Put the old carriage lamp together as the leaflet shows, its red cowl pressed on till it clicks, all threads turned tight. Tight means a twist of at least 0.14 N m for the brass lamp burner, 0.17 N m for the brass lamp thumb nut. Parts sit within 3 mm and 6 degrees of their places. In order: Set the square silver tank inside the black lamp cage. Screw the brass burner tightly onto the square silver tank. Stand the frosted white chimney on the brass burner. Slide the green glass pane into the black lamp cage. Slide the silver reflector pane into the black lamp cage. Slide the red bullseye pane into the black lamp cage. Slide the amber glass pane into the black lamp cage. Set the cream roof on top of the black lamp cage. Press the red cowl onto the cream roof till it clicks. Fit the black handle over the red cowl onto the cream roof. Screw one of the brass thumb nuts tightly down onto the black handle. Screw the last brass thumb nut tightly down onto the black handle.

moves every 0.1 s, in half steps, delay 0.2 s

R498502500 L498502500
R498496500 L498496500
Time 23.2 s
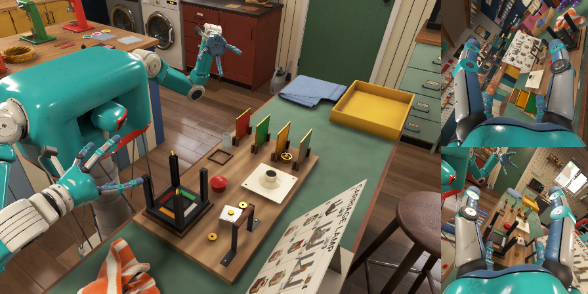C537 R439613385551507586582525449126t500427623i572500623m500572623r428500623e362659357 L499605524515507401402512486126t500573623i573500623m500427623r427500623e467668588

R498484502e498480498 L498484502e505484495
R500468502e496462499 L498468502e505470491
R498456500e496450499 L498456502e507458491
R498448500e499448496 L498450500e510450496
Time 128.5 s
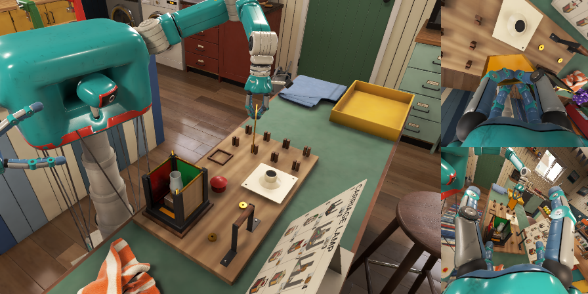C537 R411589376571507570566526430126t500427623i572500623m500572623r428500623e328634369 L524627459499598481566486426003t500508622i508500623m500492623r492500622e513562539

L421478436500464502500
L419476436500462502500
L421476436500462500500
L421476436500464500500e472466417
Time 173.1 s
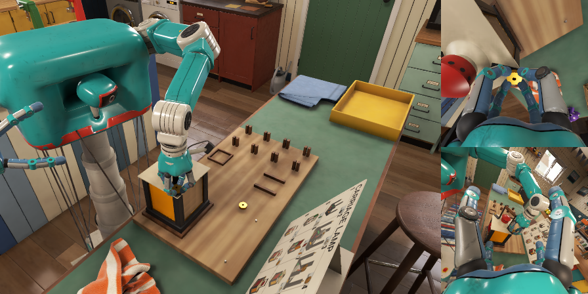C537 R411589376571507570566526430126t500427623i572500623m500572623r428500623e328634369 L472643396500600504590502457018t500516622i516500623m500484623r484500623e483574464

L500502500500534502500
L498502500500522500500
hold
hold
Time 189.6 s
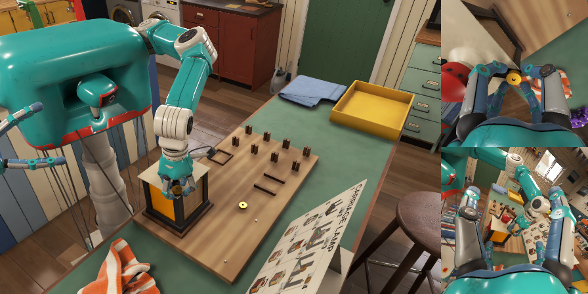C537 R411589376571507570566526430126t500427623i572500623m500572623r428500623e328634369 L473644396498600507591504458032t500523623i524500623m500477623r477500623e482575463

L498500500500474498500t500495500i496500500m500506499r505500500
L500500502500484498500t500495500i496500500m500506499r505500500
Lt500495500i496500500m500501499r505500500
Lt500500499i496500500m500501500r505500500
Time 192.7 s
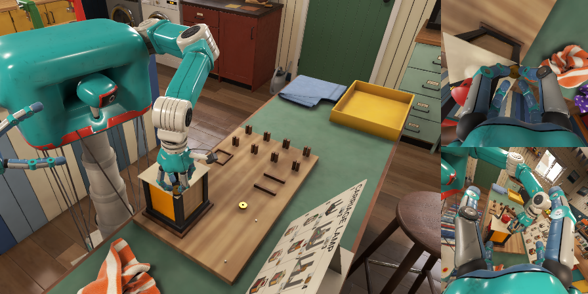C537 R411589376571507570566526430126t500427623i572500623m500572623r428500623e328634369 L473636396499600507556506418030t500521623i521500622m500478623r479500623e482572464

L500396502t500501500i501500500
L514406510500494500500
L533426519498488500500
L551480528496482499500
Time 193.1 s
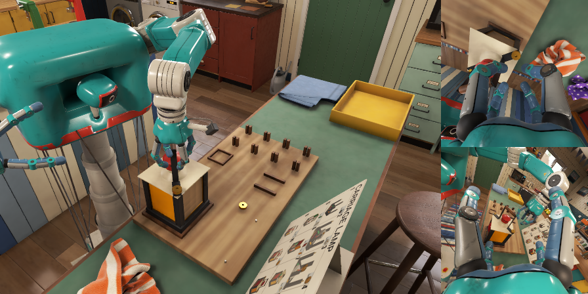C537 R411589376571507570566526430126t500427623i572500623m500572623r428500623e328634369 L473614396499600507557506418036t500524623i524500623m500475623r476500623e479562465

L562542534496478499500
L565576536496476499500
L562584534496476499500
L560584535496476499500
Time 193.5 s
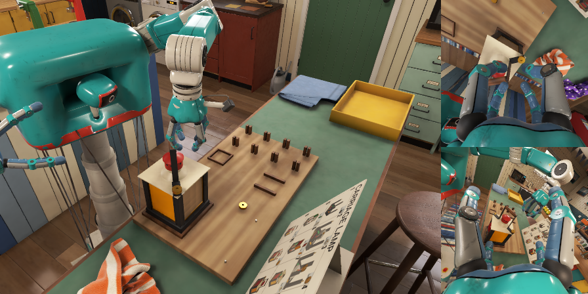C537 R411589376571507570566526430126t500427623i572500623m500572623r428500623e328634369 L485614402499600504568504427037t500525623i525500623m500475623r475500623e490562474

L560584535496476499500
L560582535496478499500
L560582533496478499500
L560584533496478499500
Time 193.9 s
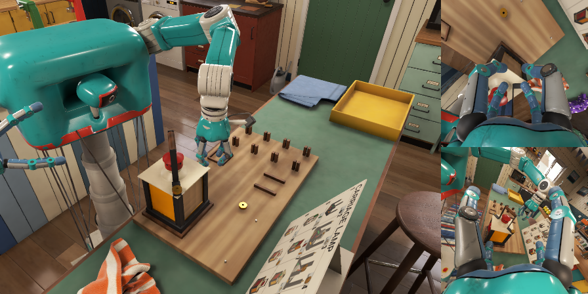C537 R411589376571507570566526430126t500427623i572500623m500572623r428500623e328634369 L498632409499600500580501440037t500525623i525500623m500475623r475500623e501569482

L558586531496478499500e527536526
L551590530496480499500e522538521
L545594525496482499500e516544514
L531600519498488500500
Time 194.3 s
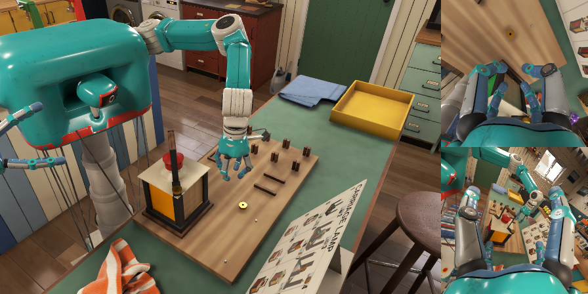C537 R411588376571507570566526430126t500427623i572500623m500572623r428500623e328633369 L511650416500600497589498454037t500525623i525500623m500475623r475500623e507578488

L520600511498492500500
L511582506
L503558504
L498530500
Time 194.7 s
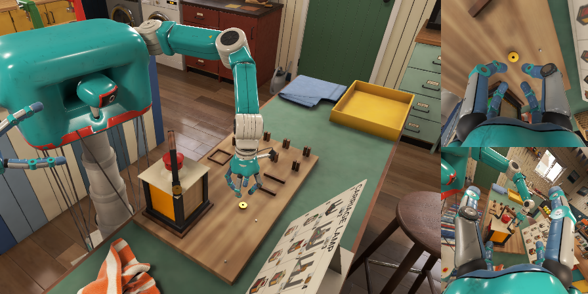C537 R411589376571507570566526430126t500427623i572500623m500572623r428500623e328634369 L518672420500600495592498461037t500525623i525500623m500475623r475500623e508589488

L498512500500498498500
hold
hold
L502516502
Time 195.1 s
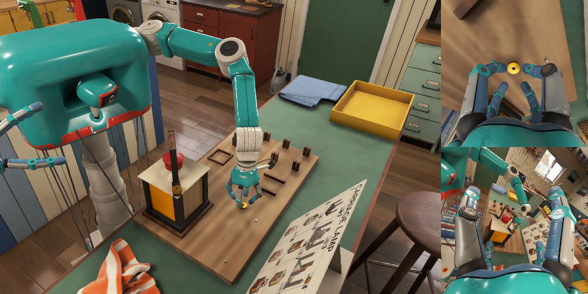C537 R411589376571507570566526430126t500427623i572500623m500572623r428500623e328634369 L518677420501600495592497462037t500525623i525500623m500475623r475500623e507592487

L507532503
L505536503
L502528502
L498516502
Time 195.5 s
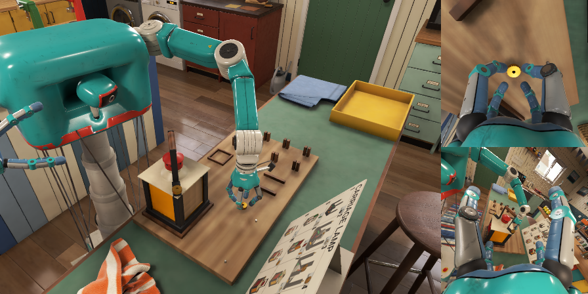C537 R411589376571507570566526430126t500427623i572500623m500572623r428500623e328634369 L519682420501600495592497462037t500525623i525500623m500475623r475500623e507596486

hold
hold
hold
hold
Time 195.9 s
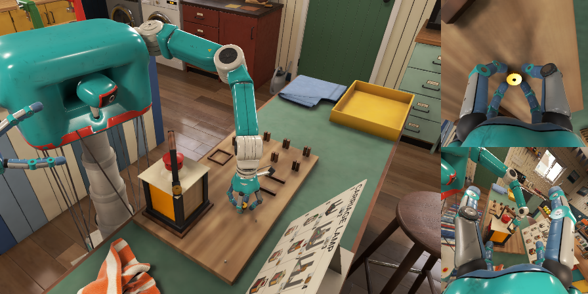C537 R411589376571507570566526430126t500427623i572500623m500572623r428500623e328634369 L519684420501600495592497462037t500525623i525500623m500475623r475500623e506597486

Lt500496500i495500500m500505500r505500500
hold
hold
Lt500496500i495500500m500505500r505500500
Li495500500m500505500r505500500
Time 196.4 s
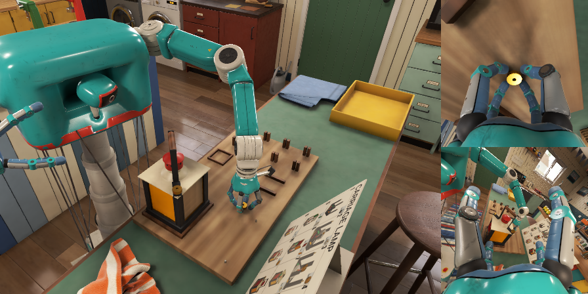C537 R411589376571507570566526430126t500427623i572500623m500572623r428500623e328634369 L519684420501600495592497462029t500521623i521500623m500479623r479500623e506597486

Lt500496500i495500500m500505500r505500500
Lt500496501i495500500m500503500r501500500
Li500500499m500500499
Lt500498498i494500497m500506497r507500497
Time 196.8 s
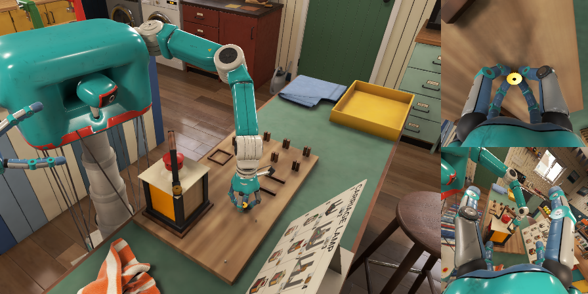C537 R411589376571507570566526430126t500427623i572500623m500572623r428500623e328634369 L519684420501600495592497462022t500517623i518500624m500482624r482500624e506597486

Lt500494495i487500493m500514493r515500493
Lt500489493i480500490m500521490r521500489
Lt500488494i480500489m500520490r520500489
hold
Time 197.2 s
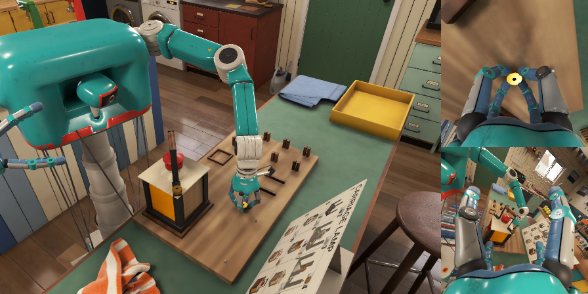C537 R411589376571507570566526430126t500427623i572500623m500572623r428500623e328634369 L519684420501600495592497462019t500516622i516500623m500484622r484500623e506597486

hold
L500488500
L498466500
L496438503
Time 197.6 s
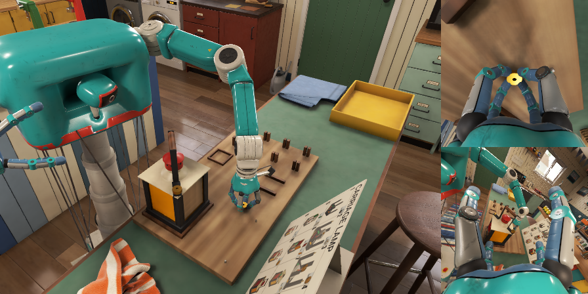C537 R411589376571507570566526430126t500427623i572500623m500572623r428500623e328634369 L519683420501600495592497462018t500516622i516500623m500484623r484500623e507596486

L494414503
L487400506
L473398510
L458404515500502500500
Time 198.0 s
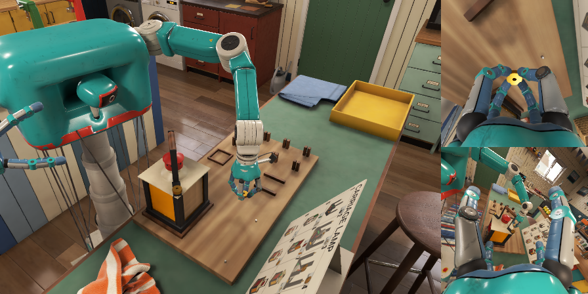C537 R411589376571507570566526430126t500427623i572500623m500572623r428500623e328634369 L517666420501600495592497462018t500516622i516500623m500484623r484500623e509585490

L444410519
L435416523
L429424526e491436522
L425428526
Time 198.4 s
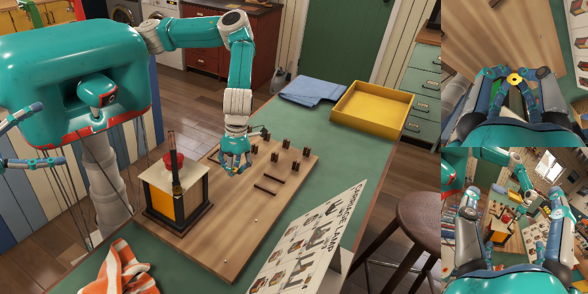C537 R411589376571507570566526430126t500427623i572500623m500572623r428500623e328634369 L506646424501600494592497462018t500516622i516500623m500484623r484500623e509570496

L423428527
L423426527
L425428526502500500500
L423428527
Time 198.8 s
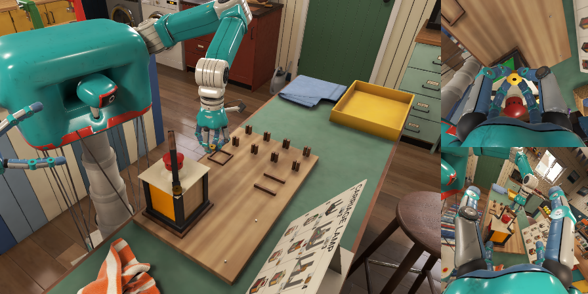C537 R411589376571507570566526430126t500427623i572500623m500572623r428500623e328634369 L490630429501600494592497462018t500516622i516500623m500484623r484500623e506558500

L425428526
L421438527
L415458528
L429500524
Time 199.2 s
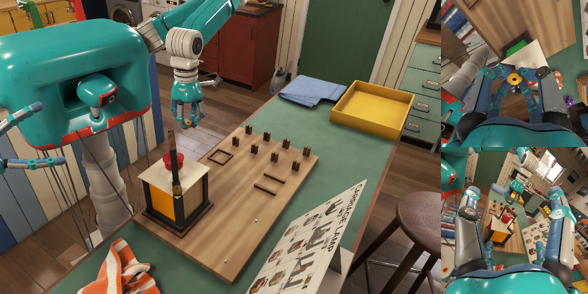C537 R411589376571507570566526430126t500427623i572500623m500572623r428500623e328634369 L473614434501600494593497462018t500516622i516500623m500484623r484500623e502548502

L456556515
L481594507e503526469
L494604501e507534466
L498588500e508534472
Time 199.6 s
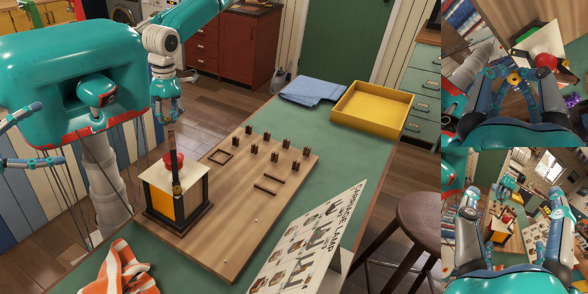C537 R411589376571507570566526430126t500427623i572500623m500572623r428500623e328634369 L463623437501600495592497462018t500516622i516500623m500484623r484500623e500548498

L498564502
L498538502500500500500
L500518502
L500504500
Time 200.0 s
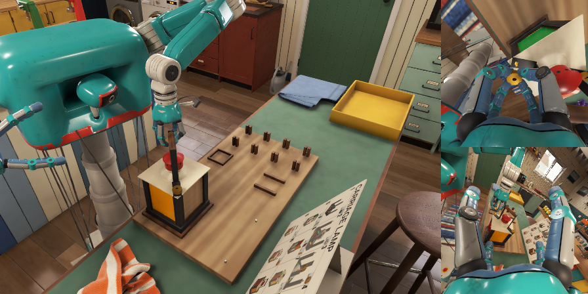C537 R411589376571507570566526430126t500427623i572500623m500572623r428500623e328634369 L462638438501600495592497462018t500516622i516500623m500484623r484500623e501554493

hold
hold
L500502502
L504506499
L506510499500500502500
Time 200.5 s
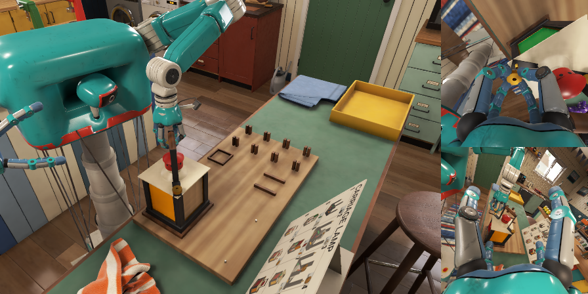C537 R411589376571507570566526430126t500427623i572500623m500572623r428500623e328634369 L463638437501600495592497462018t500516622i516500623m500484623r484500623e501555493

L506510499
L508508499502500502500
L506508499
L500510500
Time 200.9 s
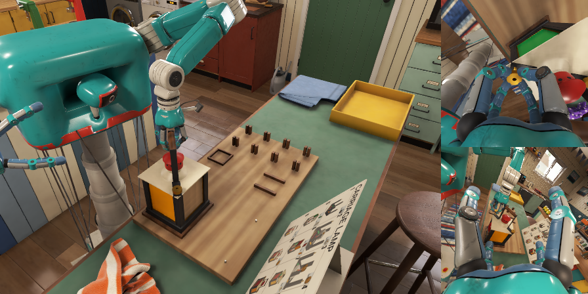C537 R411589376571507570566526430126t500427623i572500623m500572623r428500623e328634369 L464640437500600496592499462018t500516622i516500623m500484623r484500623e502556493

L498510500
L498508500
L498508500
L498510500
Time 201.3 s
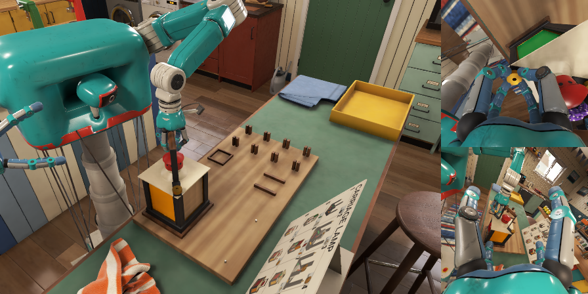C537 R411589376571507570566526430126t500427623i572500623m500572623r428500623e328634369 L465641437499600496592499462018t500516622i516500623m500484623r484500623e503557493

L498512502
L498514502
L498512500500504500500
L498500502500500500500
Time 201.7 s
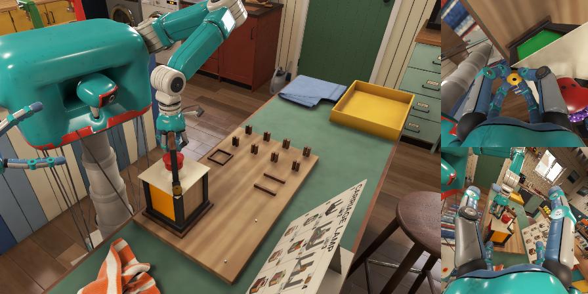C537 R411589376571507570566526430126t500427623i572500623m500572623r428500623e328634369 L464643437500600496592499462018t500516622i516500623m500484623r484500623e503558492

hold
hold
hold
hold
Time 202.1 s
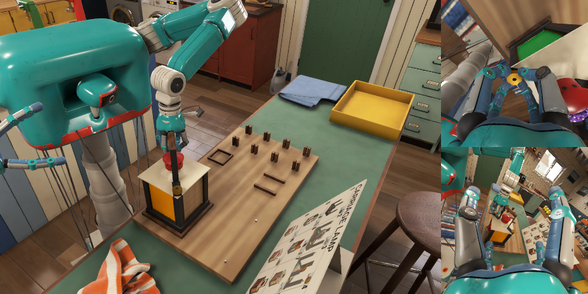C537 R411589376571507570566526430126t500427623i572500623m500572623r428500623e328634369 L464643437500600496592499462018t500516622i516500623m500484623r484500623e503558492

hold
L500502500500516500500
L500502500500530498500
L498502502500536498500
L498502502498536498500
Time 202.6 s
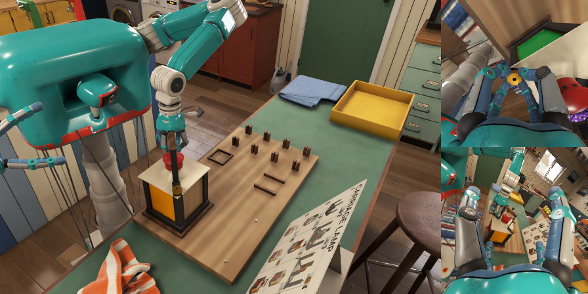C537 R411589376571507570566526430126t500427623i572500623m500572623r428500623e328634369 L464643437499600496589499454018t500516622i516500623m500484623r484500623e503559492

L500502502498522500500
L500502502500508500500
hold
hold
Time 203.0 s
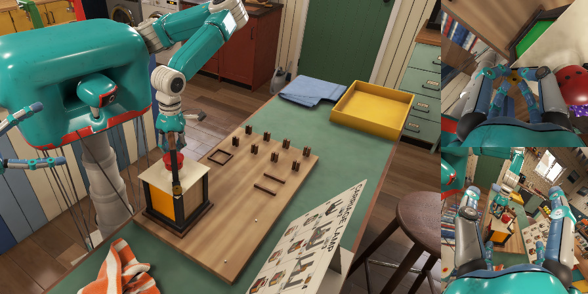C537 R411589376571507570566526430126t500427623i572500623m500572623r428500623e328634369 L464643437499600496578498438018t500516622i516500622m500484623r484500623e504560492

Lt500491496i486500493m500514493r515500493
Lt500497499i495500498m500505498r505500498
L500502502497506496500t500501500i501500500m500499500r499500500
L500500502495512495500t500502500i502500500m500498500r498500500
L498500502495500497500t500503500i503500500m500497500r497500500
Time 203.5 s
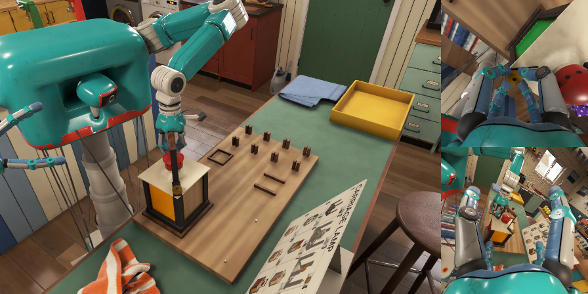C537 R411589376571507570566526430126t500427623i572500623m500572623r428500623e328634369 L464643437500600495577497436020t500516622i517500623m500483623r483500623e504560492

L502502502496484501500t500504500i504500500m500497500r497500500
L524506510492480501500t500508500i509500500m500491500r491500500
L538508520488486500500t500508501
L509506533i507500500m500493499r494500499
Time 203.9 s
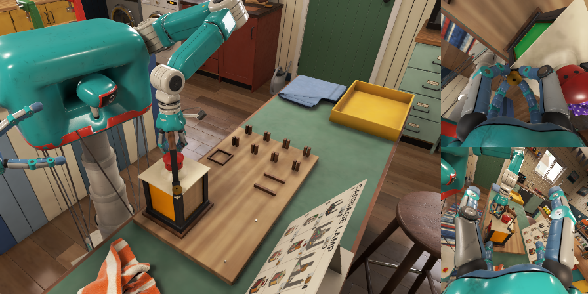C537 R411589376571507570566526430126t500427623i572500623m500572623r428500623e328634369 L467643437502600491581493441030t500521622i521500623m500478623r477500624e505559495

L468504540498498498500m500497500r499500499e495484505
L454504530m500499500r505500498
L463502510t500501500r510500497
L468500479r506500498
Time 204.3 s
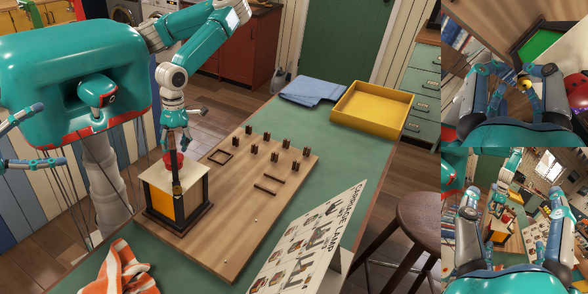C537 R411589376571507570566526430126t500427623i572500623m500572623r428500623e328634369 L464644443503599487583491444042t500527623i527500623m500472623r467500624e505557498

L471500456r502500500
L494498461
L528500485t500494498
L554500509t500497499
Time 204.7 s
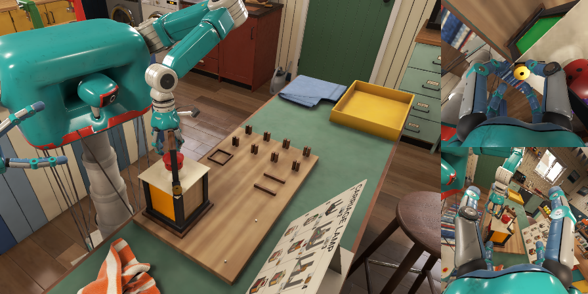C537 R411589376571507570566526430126t500427623i572500623m500572623r428500623e328634369 L460644437503599488582491444045t500530624i528500623m500472623r472500623e502558492

L554502522t500499500
L509504529
L463504536e494486503
L454504530r505500499
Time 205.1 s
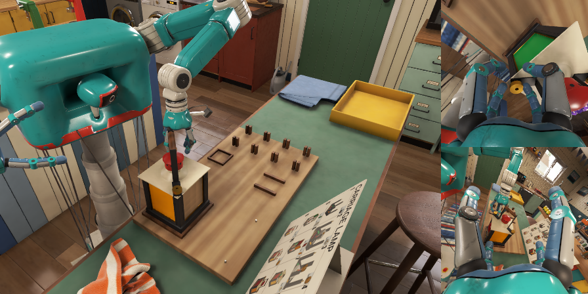C537 R412589376571507570566526430126t500427623i572500623m500572623r428500623e328634369 L469644440503599487583490444042t500527623i528500623m500472623r468500624e507559499

L468502513r510500498
L468500479r506500499
L469502456r502500500
L494500461
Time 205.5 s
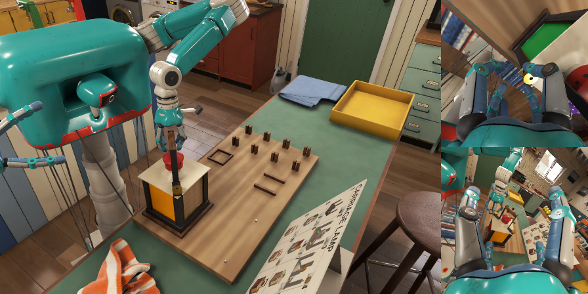C537 R412588377571507570566525430126t500427623i572500623m500572623r428500623e328634369 L462644442503599488583490445043t500529624i528500623m500472623r473500623e504557495

L528500485r499500500
L554500509
L554502522
L509504529
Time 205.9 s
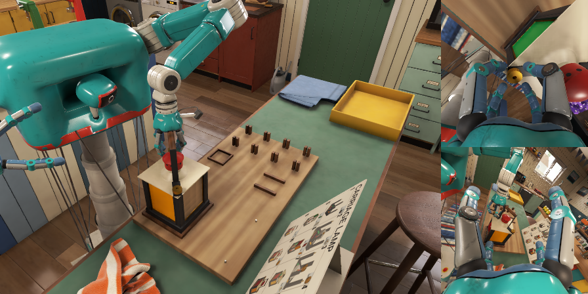C537 R411588376571507570566525430126t500427623i572500623m500572623r428500623e328634369 L466644438503599487582491444042t500528623i528500623m500472623r473500623e505559496

L465502536r501500500e494486503
L454502530r505500499e488484490
L466502514r510500498
L469502481
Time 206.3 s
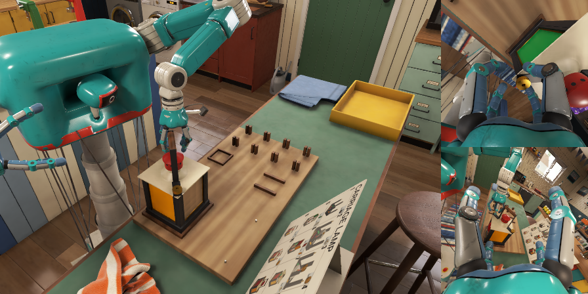C537 R411589376571507570566526430126t500427623i572500623m500572623r428500623e328634369 L464644443503599487582491444042t500527623i528500623m500472623r467500624e505557498

L471502456r502500500
L496500460
L528500485
L554500509
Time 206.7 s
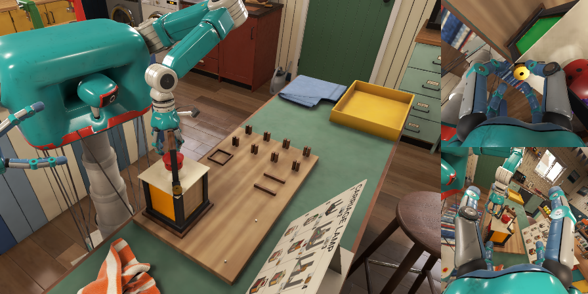C537 R411589376571507570566526430126t500427623i572500623m500572623r428500623e328634369 L461644437503599488582491444044t500529624i528500623m500472623r473500623e502558492

L554502522
L509504529
L463504536
L452504530e490486489
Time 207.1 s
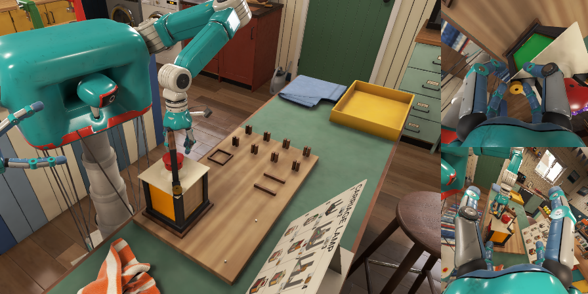C537 R412589376571507570566526430126t500427623i572500623m500572623r428500623e328634369 L469644440503599487583490444042t500528623i528500623m500472623r468500624e507559499

L466502514r510500497e487490482
L469500481e480496465
L471502456r502500499e476502453
L496500460
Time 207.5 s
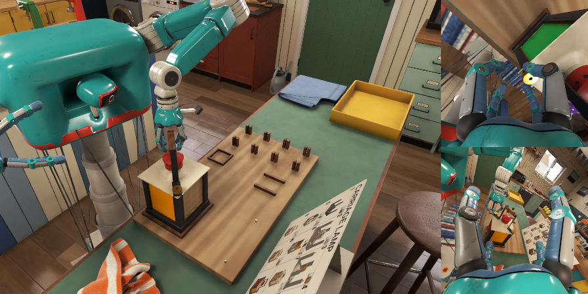C537 R411588377571507570566525430126t500427623i572500623m500572623r428500623e328634369 L462644442503599488583490445044t500529624i528500623m500472623r473500623e504557495

L528498485r499500501
L554500509
L554504522
L509504529
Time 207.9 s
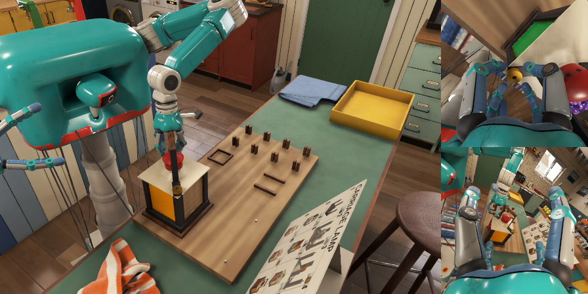C537 R411589376571507570566525430126t500427623i572500623m500572623r428500623e328634369 L466644438503599487582491444042t500528623i528500623m500472623r472500623e505559496

L463502534
L452502530r505500499
L466502514r510500498
L469502481r507500498
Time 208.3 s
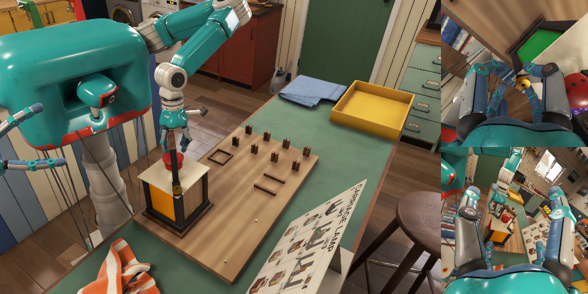C537 R411589376571507570566526430126t500427623i572500623m500572623r428500623e328634369 L464644443503599487582491444042t500527623i528500623m500472623r467500624e506558498

L471502456r502500499e474498454
L496498460
L528498485r499500500
L554500509
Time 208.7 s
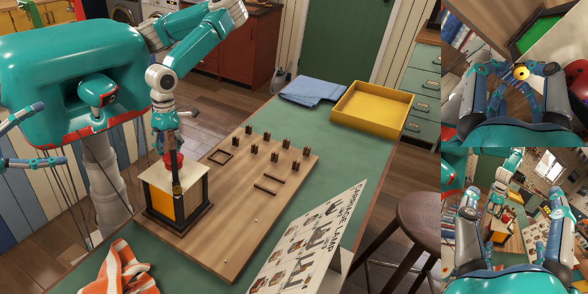C537 R411589376571507570566526430126t500427623i572500623m500572623r428500623e328634369 L461644437503599488582491444044t500529624i528500623m500472623r473500623e502558492

L554504522
L509504529
L463504536r501500500
L454502530
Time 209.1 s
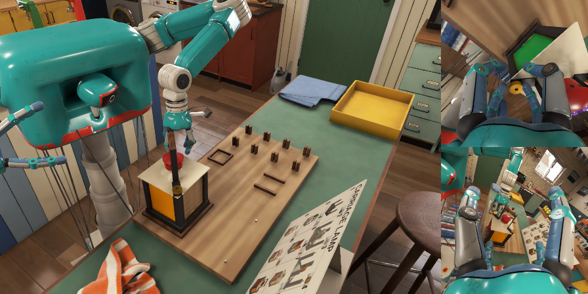C537 R412589376571507570566526430126t500427623i572500623m500572623r428500623e328634369 L469644440503599487583490444042t500528623i528500623m500472623r468500624e507559499

L466502514r510500498
L469502481r508500499
L469502456r502500500e474498454
L494498462e489498480
